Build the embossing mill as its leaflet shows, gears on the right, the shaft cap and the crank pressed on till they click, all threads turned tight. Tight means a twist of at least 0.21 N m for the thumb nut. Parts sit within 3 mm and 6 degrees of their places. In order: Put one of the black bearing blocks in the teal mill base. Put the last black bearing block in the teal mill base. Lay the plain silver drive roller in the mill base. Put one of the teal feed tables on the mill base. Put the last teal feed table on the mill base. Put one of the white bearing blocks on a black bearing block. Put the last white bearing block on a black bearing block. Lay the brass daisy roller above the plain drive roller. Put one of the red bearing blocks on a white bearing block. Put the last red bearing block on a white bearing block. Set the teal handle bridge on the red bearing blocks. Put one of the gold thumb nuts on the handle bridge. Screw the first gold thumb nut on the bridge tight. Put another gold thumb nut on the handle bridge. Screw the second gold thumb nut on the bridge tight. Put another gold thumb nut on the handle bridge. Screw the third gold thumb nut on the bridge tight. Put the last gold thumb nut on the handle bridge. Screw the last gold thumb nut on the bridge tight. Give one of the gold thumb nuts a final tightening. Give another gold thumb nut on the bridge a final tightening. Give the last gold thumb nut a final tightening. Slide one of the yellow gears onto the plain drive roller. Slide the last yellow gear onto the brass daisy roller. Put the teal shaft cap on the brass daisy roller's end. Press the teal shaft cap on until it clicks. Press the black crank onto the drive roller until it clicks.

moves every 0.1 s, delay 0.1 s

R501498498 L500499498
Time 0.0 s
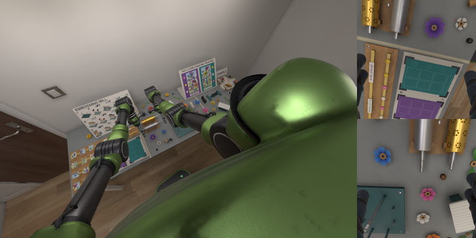C561 R460715378500600500442500581126t500425646i512574647m488574647e498628326 L425704345500600500558500419126t500575645i512426647m488426647e432622278 E464560

R498499501502500501500 L499499502502499501500
R494500507505500503500 L498499508506499501500
R488500516510500507500 L495498520513497503500
R481498526516500512500 L492496531520496505500
R483495528518501513500 L487495528523495507500
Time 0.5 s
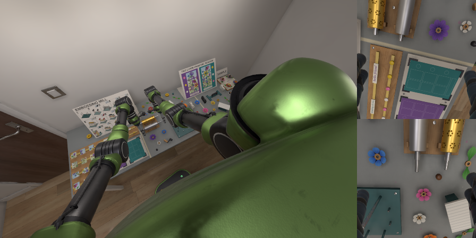C561 R457715383494599509442489581126t500425646i512574647m488574647e498629325 L423704351497599511560510421126t500575645i512426647m488426647e432624277 E464560

R492492521518502512500t500501500i500499500m500499500 L483493514522495508500t500499500i500501500m500501500
R506489509514503508500t500509500i500491500m500491500 L478494489519495509500t500491500i500509500m500509500
R520488497511503506500t500512500i500488500m500488500 L475494467516495510500t500488500i500512500m500512500
R529486489509504504500t500511500i500489500m500489500 L472496450514495511500t500489500i500511500m500511500
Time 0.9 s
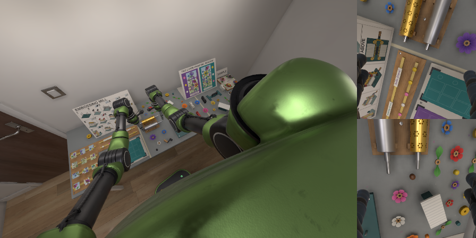C561 R455713389484596524446471579122t500430646i512568647m488568647e505638317 L418702354488594531563531428122t500570646i512431647m488431647e433637262 E464560

R534487486508505503500t500510499i500490499m500490499 L471496443513495512500t500489500i500511500m500511500
R535487485507505502500t500511500i500489500m500489500 L470497441512495512500t500489500i500511500m500511500
R534488486507505502500t500511500i500489500m500489500 L470498441511495511500t500489500i500511500m500511500
R535488486507505503500t500512500i500488500m500488500 L469498442510495510500t500489500i500511500m500511500
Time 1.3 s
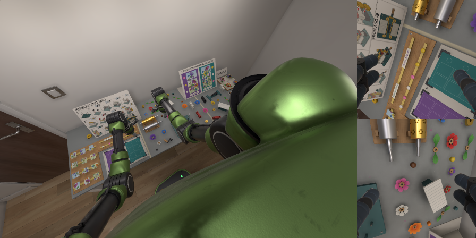C560 R466708386482592534451462578094t500444646i512555647m488555647e515647307 L407701338475587543561549438094t500556646i512445647m488445647e437650239 E464560

R535488486507505503500t500503500i500500499m500500499 L469498442508495509500t500489500i500510500m500510500
R535488485507505503500t500510500i500493500m500493500 L469497442506496508500t500491500i500507500m500507500
R535487485506505503500t500503500i500496500m500496500 L470497443505496507500t500498500i500502500m500502500
R534488485506505503500t500504500 L470497443505496507500t500493499i500506499m500506499
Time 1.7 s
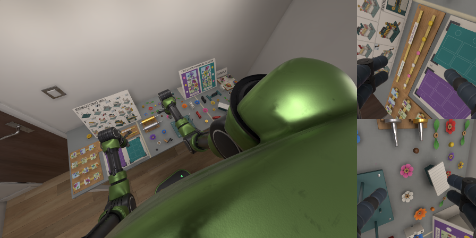C561 R477705382481589542457454578078t500453646i512548647m488548647e524652295 L397700319465579549559560446072t500544646i512455647m488455647e441655220 E464560

R535488486506505503500t500506499i500495500m500495500 L470497443504495507500t500482497i500515498m500515498
R534489486507504503500t500518497i500487499m500487499 L470498443504495506500t500494500i500505500m500505500
R535489486507504503500t500505500i500495500m500495500 L469498443503495506500t500505500i500497500m500497500
R534491486507504503500t500495500i500502500m500502500 L469498444501495505500t500511501i500492501m500492501
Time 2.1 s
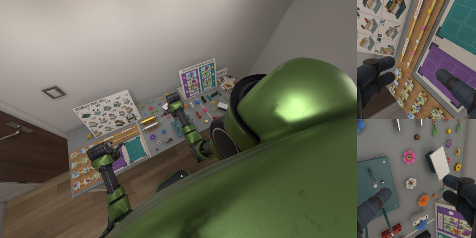C560 R490700377480584550463446576054t500466644i512537646m488537646e531655285 L385699299456574551557567453057t500536645i512463646m488463646e447656207 E464560

R535493486507505503500t500490501 L470498444499495504500
R535496486507505504500 L470499444498494503500
R535499486507505504500 L470500444497494502500
R534500486507504504500 L470500445496494502500
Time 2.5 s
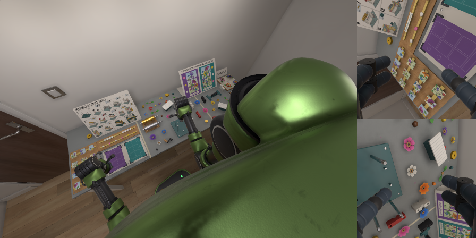C560 R501699373479579557470439573069t500457645i512543647m488543647e536656273 L374699281451572548557569455069t500544645i512457647m488457647e454655202 E464560

R534500486506504503500 L470500446496495502500
R530500487506504503500 L474500452496495502500
R524500490 L479499461
R516500493503502502500 L486499474498497501500
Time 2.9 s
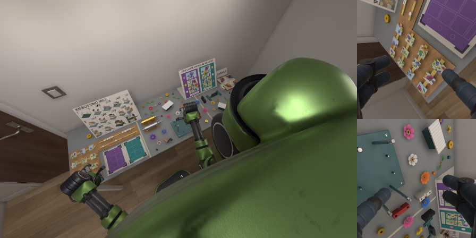C560 R510699370479575563475434571069t500456645i512543647m488543647e538655263 L366699266447573543558568455069t500544645i512457647m488457647e457655202 E464560

R509499496 L492499485499498501500
hold
hold
R501500500
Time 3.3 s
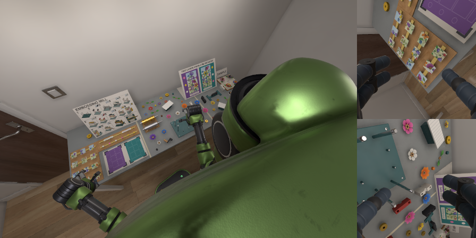C560 R513699369478574564477432570069t500456645i512543647m488543647e538655261 L363699261446573541558568456069t500544645i512457647m488457647e457655203 E464560

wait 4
R501499499
R501499498 L501499498
hold
hold
R501499499
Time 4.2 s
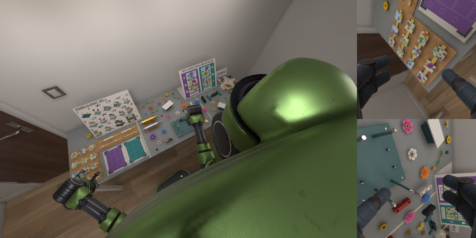C560 R513699369478574564477432570069t500456645i512543647m488543647e538655261 L363699261446573541558568456069t500544645i512457647m488457647e457655203 E464560

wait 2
E503500
E521498
E551496
E584493
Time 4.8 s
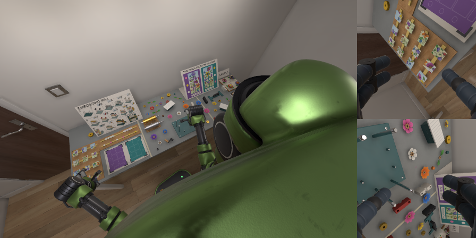C560 R523699367483574566482432571069t500456645i512543647m488543647e540655258 L366699270449573545555568452069t500544645i512457647m488457647e456655206 E468560

E607491
E611491
E595492
E563495
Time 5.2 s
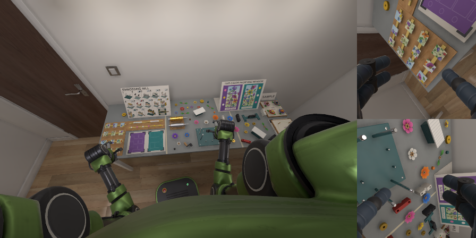C558 R578699343513574567514432572069t500456645i512543647m488543647e547655237 L394699322473573562529568433069t500544645i512457647m488457647e448655225 E493558

hold
hold
hold
hold
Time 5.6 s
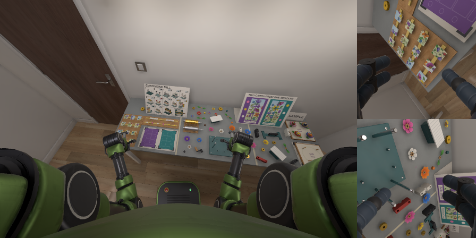C558 R590700333520574565522432570069t500456645i512543647m488543647e548656231 L406700333480573565522568430069t500544645i512457647m488457647e448656231 E500557

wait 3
B503494497
B510483493
B518470487
B524459483
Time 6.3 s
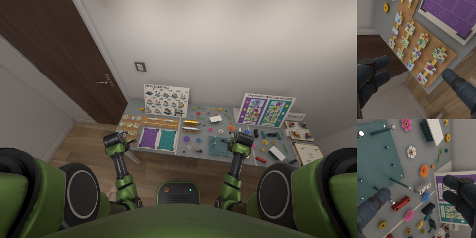C557 R592698334521573565521432570069t500456645i512543647m488543647e551656233 L407700334481573565522568430069t500544645i512457647m488457647e452656233 E500557

B528451479
B530446477
B530446477
B528451479
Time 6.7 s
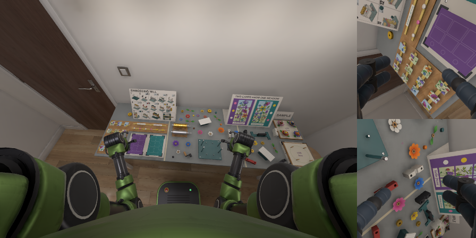C558 R590700332520574565522432570069t500456645i512543647m488543647e547656230 L405700333480573565521568430069t500544645i512457647m488457647e447656230 E500557

B523459482
B517469486
B510481491
hold
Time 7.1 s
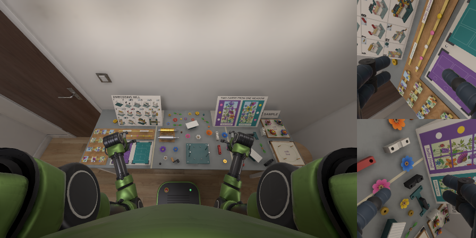C558 R589700332520574565522432570069t500456645i512543647m488543647e546655229 L404699332480573565521568430069t500544645i512457647m488457647e447655230 E500557

hold
hold
hold
hold
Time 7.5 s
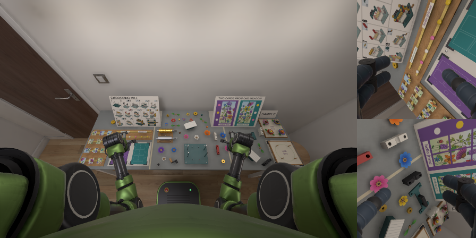C557 R591699333520573565522432570069t500456645i512543647m488543647e548656231 L406700333480573565522568430069t500544645i512457647m488457647e449656231 E500557

hold
hold
hold
hold
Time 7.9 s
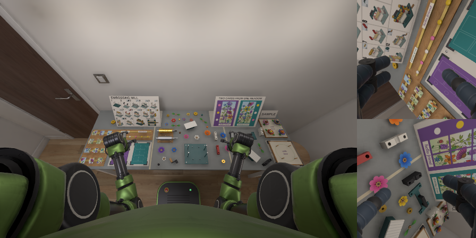C558 R590700333520574565522432570069t500456645i512543647m488543647e547656231 L405700333480573565521568430069t500544645i512457647m488457647e448656231 E500557

hold
R499501499 L499501499
R500507500e500507500 L500507500e500507500
R501516500e500516500 L501515500e500516500
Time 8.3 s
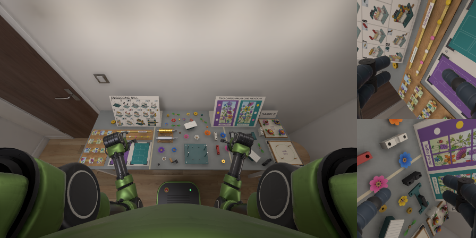C557 R591700333520574565522432570069t500456645i512543647m488543647e548656231 L406700333480573565522568430069t500544645i512457647m488457647e448656231 E500557

R501525499e500524500 L501525499e500524500
R500531499e500527500 L500531499e500527499
R500531499e500527499 L500532499e500527499
R500529499e500527500 L499529499e500527500
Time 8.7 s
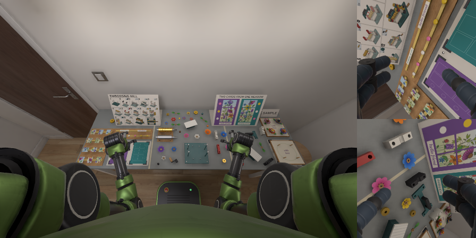C558 R590701333520574565522432570069t500456645i512543647m488543647e547657231 L406701333480573565521568430069t500544645i512457647m488457647e448657231 E500557

R500525499e500527500 L500525499e500527500
R500520499e500527500 L500520499e500527501
Re500519500 Le500519500
hold
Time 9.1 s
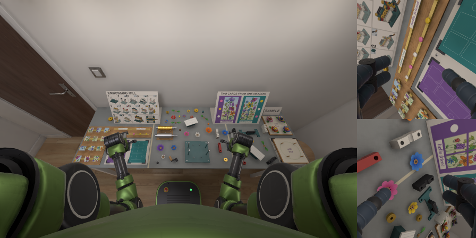C558 R591700333520574565522432570069t500456645i512543647m488543647e548656231 L406700333480573565522568430069t500544645i512457647m488457647e448656231 E500557

R500500499 L500500499
hold
hold
R507500496498498499500t500505500i500495500m500495500
R517500493495496498500t500512500i500488500m500488500
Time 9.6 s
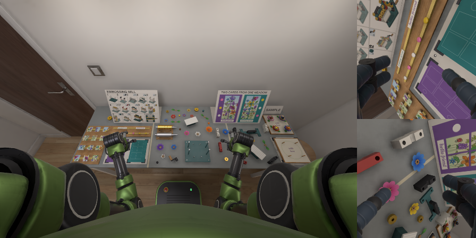C558 R591699333520574565521432571068t500457645i512542647m488542647e548656231 L406700333480573565522568430069t500544645i512457647m488457647e448656231 E500557

R536499487490493495500t500512500i500488500m500488500
R553499482486489493500t500512500i500488500m500488500
R568501477482486492500t500504500i500497500m500497500
R577503473479483492500t500515497i500489498m500489498
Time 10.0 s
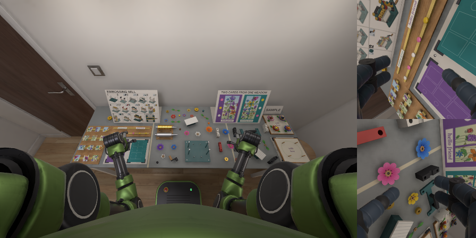C558 R605700328518580557509441581042t500470645i512530647m488530647e551656239 L406700333480573565522568430069t500544645i512457647m488457647e448656231 E500557

R582508471477482492500t500502500i500498500m500498500
R583513470477481493500t500513497i500489498m500489498
R583518471477480494500t500496502i500501501m500501501
R583521470477479494500t500496501
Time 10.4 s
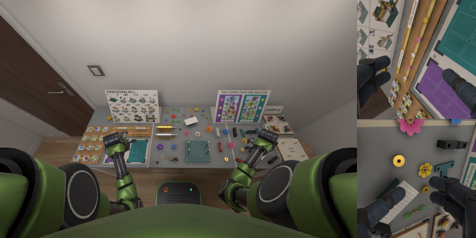C558 R635705317514592536483466592028t500478645i512523646m488523646e562656251 L406700333480573565521568430069t500544645i512457647m488457647e448656231 E500557

R583522471477479495500
R582522471478479496500
R579521472479479498500t500499500
R572520474481480499500
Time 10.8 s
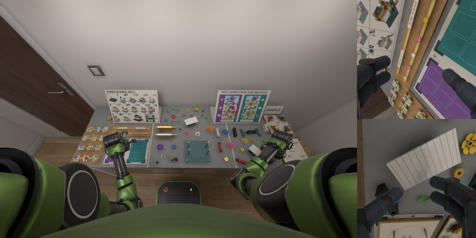C558 R659712309510598519463486592036t500473645i512526647m488526647e578651262 L405700333480573565521568430069t500544645i512457647m488457647e448656231 E500557

R557515479485484499500
R540511485489489499500
R522505492
hold
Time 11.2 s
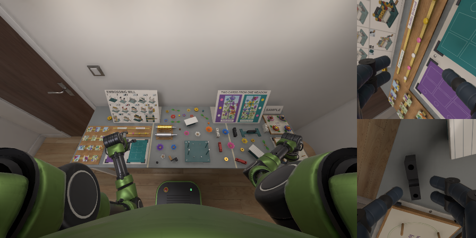C558 R674716303508600506450499586036t500473645i512526647m488526647e590645267 L405699333480573565521568430069t500544645i512457647m488457647e447656231 E500557

hold
hold
hold
hold
R498502499500499500500
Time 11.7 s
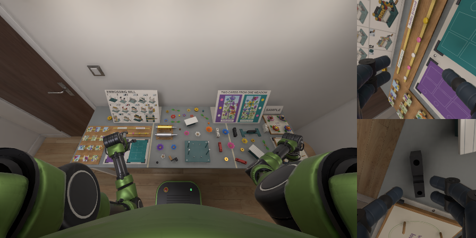C558 R675716303509599505449500586036t500473645i512526647m488526647e591645268 L405700333480573565521568430069t500544645i512457647m488457647e448656231 E500557

R496506500
R496513500
R497518501
R498521500
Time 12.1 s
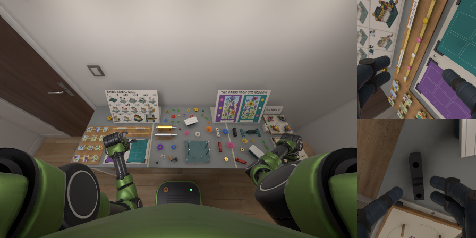C558 R674720303509599505448500586036t500473645i512526647m488526647e591645268 L405700333480573565521568430069t500544645i512457647m488457647e448656231 E500557

R499522500
R499517499
R499511499
R499505499
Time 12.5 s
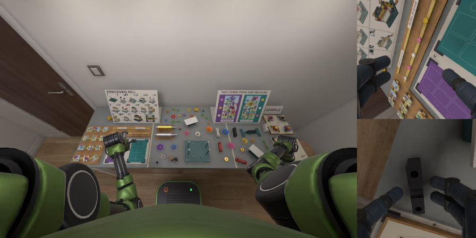C558 R674726303509599505448500586036t500473645i512526647m488526647e592643269 L405699333480573565521568430069t500544645i512457647m488457647e448656231 E500557

hold
hold
Rt500504500i500496500m500496500
Rt500505500i500495500m500495500
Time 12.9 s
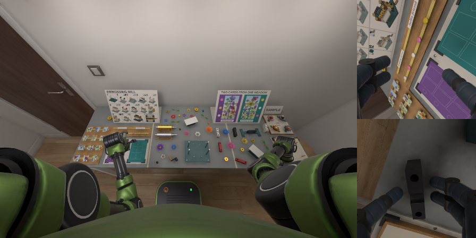C558 R674727303509599505448500586035t500473645i512526647m488526647e593643269 L405700333480573565521568430069t500544645i512457647m488457647e448656231 E500557

Ri500495500m500495500
Rt500505500i500495500m500495500
Rt500505500i500495500m500495500
Rt500505500i500495500m500495500
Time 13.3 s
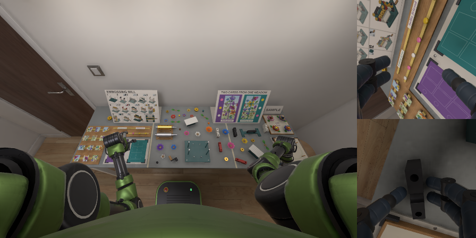C558 R674727303509599505448500586023t500480645i512520647m488520647e592643269 L405700333480573565521568430069t500544645i512457647m488457647e448656231 E500557

Rt500505500i500495500m500495500
Rt500505500i500495500m500495500
Rt500505500i500495500m500495500
Rt500503499i500497499m500497499
Rt500508496i500493497m500493497
Rt500513493i500489495m500489495
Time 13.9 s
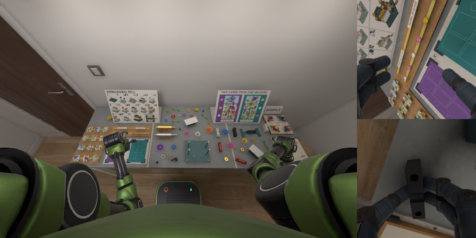C558 R674727303509599505448500586015t500484646i512515647m488515647e593643269 L405700333480573565521568430069t500544645i512457647m488457647e448656231 E500557

Rt500515493i500489495m500489495
Ri500489495m500488495
hold
Rt500513495i500488496
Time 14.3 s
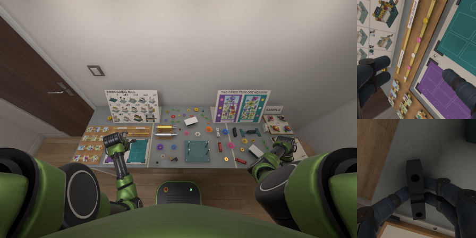C558 R674727303509599505448500586013t500485644i512515646m488515646e592643269 L405699333480573565521568430069t500544645i512457647m488457647e448656231 E500557

hold
hold
hold
hold
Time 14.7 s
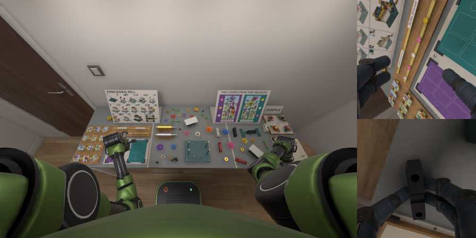C558 R674727303509599505448500586013t500485644i512515647m488515646e592643269 L405700333480573565521568430069t500544645i512457647m488457647e448656231 E500557

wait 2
R497489500500499499500
R494478500501499499500
R483459501502496498500
R471442502503493497500
R453429504504489496500
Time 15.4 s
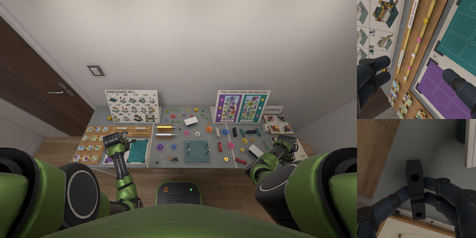C558 R671719304510599507446500584013t500485644i512515647m488515646e585648265 L405699333480573565521568430069t500544645i512457647m488457647e447656231 E500557

R438423506506486495500
R425422508506483494500
R417425509506481493500
R414439510505480493500
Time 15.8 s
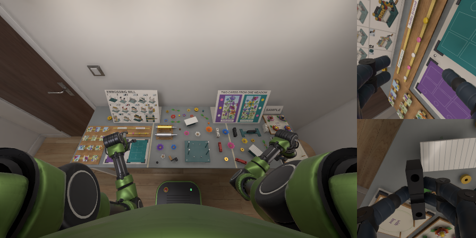C558 R652695306515598515434499575013t500485644i512515647m488515646e566655254 L405700333480573565521568430069t500544645i512457647m488457647e448656231 E500557

R413458510503479495500
R413477510501479497500
R413489510499479498500
R413496510498479499500
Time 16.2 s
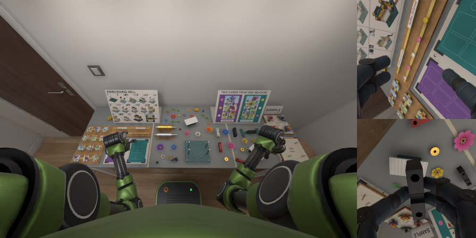C558 R624681310517596521418502557013t500485644i512515647m488515646e552657241 L406700333480573565522568430069t500544645i512457647m488457647e448656231 E500557

R414499511498479499500
R414500511497479500500
R414501511496479502500
R414501511494479504500
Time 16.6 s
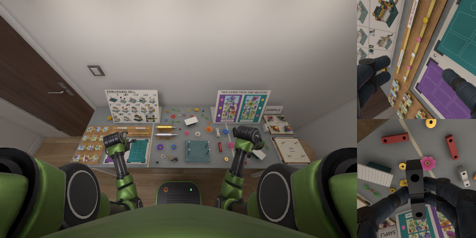C558 R596680315514597522407505537013t500485644i512515647m488515646e550656230 L406700333480573565522568430069t500544645i512457647m488457647e448656231 E500557

R415501512492479506500
R417509512491479507500
R422523512491480508500
R434527509493483508500
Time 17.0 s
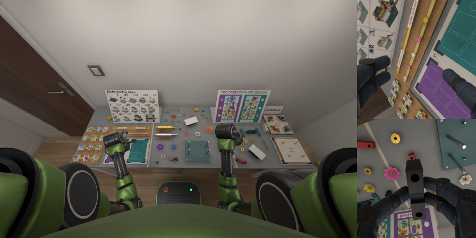C558 R565683319503599514401502511013t500485644i512515647m488515646e554656232 L406700333480573565522568430069t500544645i512457647m488457647e448656231 E500557

R451520506495487507500
R470509503497492505500
R485503501
R494501500
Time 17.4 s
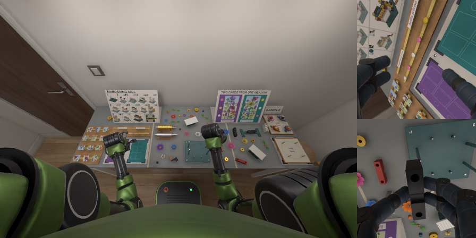C558 R552688321496599510400496500013t500485644i512515647m488515646e555656234 L406700333480573565522568430069t500544645i512457647m488457647e448656231 E500557

hold
hold
hold
hold
hold
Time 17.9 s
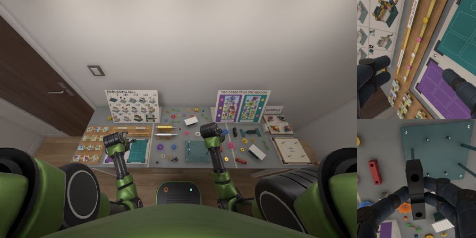C558 R552689321496599509400496500013t500485644i512515647m488515646e555656235 L406700333480573565522568430069t500544645i512457647m488457647e448656231 E500557

R501500499
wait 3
R501505499
R502511500500501501500
R502516500
R501516500t500512496i500487495
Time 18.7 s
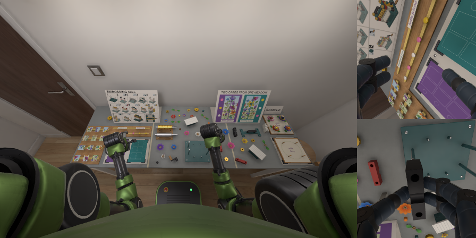C558 R552691321495599509400495500013t500485644i512515647m488515646e555656234 L406700333480573565522568430069t500544645i512457647m488457647e448656231 E500557

R500512499
hold
hold
hold
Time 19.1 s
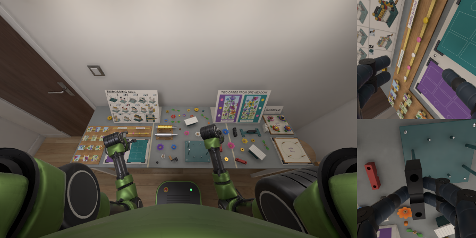C558 R552695321495599509400495500013t500484645i512514646m488514646e555656234 L406700333480573565522568430069t500544645i512457647m488457647e448656231 E500557

hold
R500501500500500499500
R500502500500500498500
R499505500
R499507500
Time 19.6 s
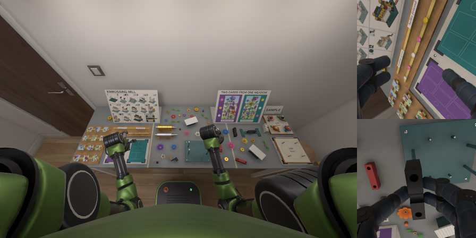C558 R552696322496600509400496500013t500484645i512514646m488514646e555656234 L406700333480573565522568430069t500544645i512457647m488457647e448656231 E500557

R500509499500500499500
R501509499
R501508499
R500506499
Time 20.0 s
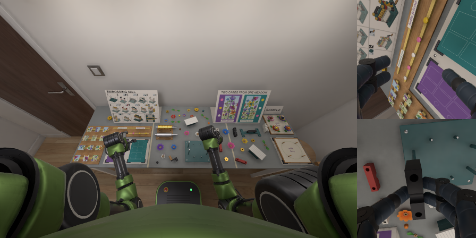C558 R552699322497600509400497500013t500484645i512514646m488514646e555656234 L406700333480573565522568430069t500544645i512457647m488457647e448656231 E500557

R500504499
hold
hold
hold
